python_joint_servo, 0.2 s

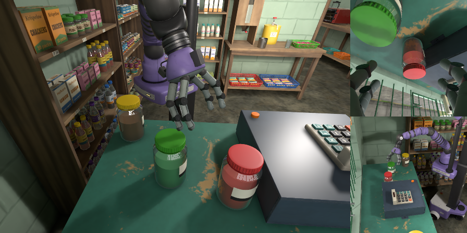R joints -53 40 7 60 16 57 -133, 380 627 218, -4 51 -86, -100 -7 0, 102, tips 19 -59 147, 18 59 147, -18 59 147, -18 -59 147. Torso joints 501. Camera 667 853 453, -55 -61 -56, -75 66 1
arm.servo_j([-0.925, 0.700, 0.123, 1.039, 0.283, 0.986, -2.320])
arm.gripper.move(0.102)
arm.move_thumb(0.019, -0.059, 0.147)
arm.move_index(0.018, 0.059, 0.147)
arm.move_middle(-0.018, 0.059, 0.147)
arm.move_ring(-0.018, -0.059, 0.147)
torso.move(0.501)

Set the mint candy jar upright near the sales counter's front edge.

arm.servo_j([-0.952, 0.667, 0.079, 1.085, 0.263, 0.958, -2.220])
arm.gripper.move(0.107)
arm.move_thumb(0.019, -0.062, 0.147)
arm.move_index(0.018, 0.062, 0.147)
arm.move_middle(-0.018, 0.062, 0.147)
arm.move_ring(-0.018, -0.062, 0.147)
